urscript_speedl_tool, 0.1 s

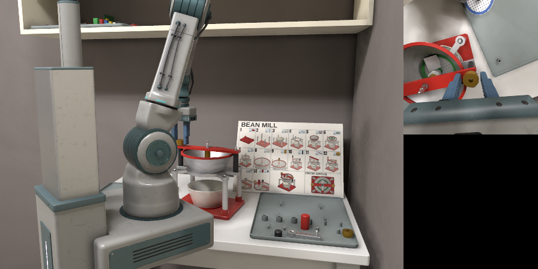R -76 259 1357, 0 100 0, -83 0 55, 38. Base. Camera 495, 0 17 98, 100 0 0

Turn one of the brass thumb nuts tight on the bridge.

speedl(in_tool([0.000, -0.006, 0.000, 0.00, 0.00, 0.03]), a=5)
rq_move(211)
set_base([0.000, 0.000, 0.00])
